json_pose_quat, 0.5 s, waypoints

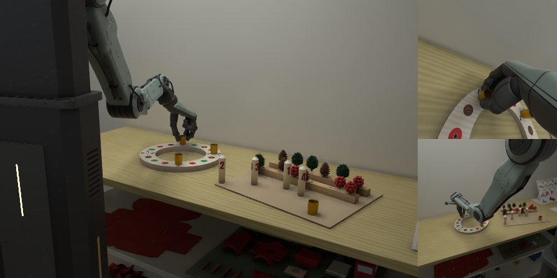R 778 -5 56, 1 1 -100, 77 -63 0, 20, tips 19 36 148, 32 74 150, 8 75 150, -13 52 67. Base. Camera -813 -559 506, 93 26 -26, 27 -96 1
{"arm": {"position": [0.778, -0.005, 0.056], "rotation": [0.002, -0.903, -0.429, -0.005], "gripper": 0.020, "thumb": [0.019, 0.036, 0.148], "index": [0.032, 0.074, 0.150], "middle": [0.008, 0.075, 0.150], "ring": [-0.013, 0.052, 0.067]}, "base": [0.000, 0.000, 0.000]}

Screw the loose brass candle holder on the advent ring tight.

{"arm": {"position": [0.778, -0.003, 0.056], "rotation": [0.000, -0.977, -0.213, -0.001], "gripper": 0.005, "thumb": [0.022, 0.049, 0.146], "index": [0.030, 0.067, 0.148], "middle": [0.008, 0.069, 0.148], "ring": [-0.013, 0.052, 0.068]}}
